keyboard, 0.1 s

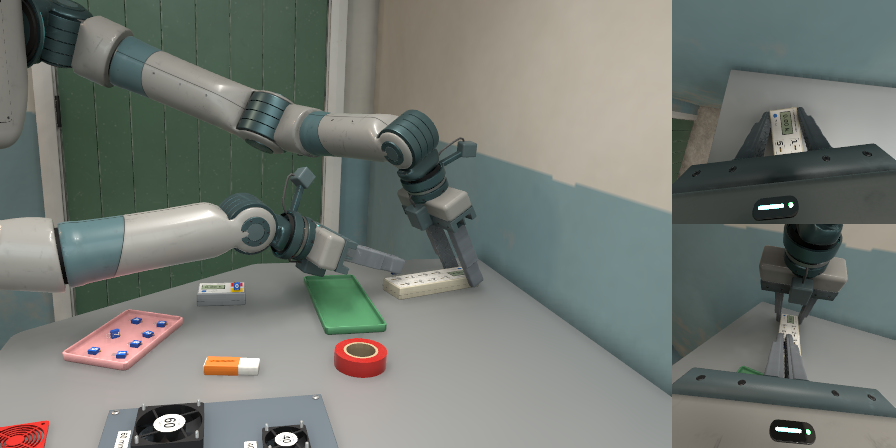R 101 285 858, 83 34 44, 47 -1 -88, 4. L 226 311 909, 44 87 23, 47 -1 -88, 50. Camera 332, 1 25 97, 100 -4 0

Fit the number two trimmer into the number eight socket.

R> f2 x4 L> x10
